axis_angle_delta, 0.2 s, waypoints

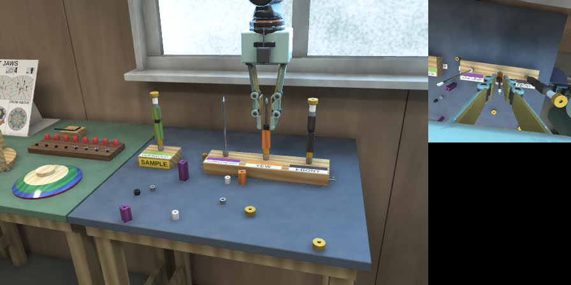R 700 -220 157, 0 0 -100, -100 2 0, 22. Base. Camera 562 721 515, 27 -87 -41, -96 -28 -5

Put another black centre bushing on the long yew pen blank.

position: 0.0 0.0 0.0; rotation: 0.92 -0.19 0.34 0.1; gripper: 3.3
base: 0.0 0.0 0.0
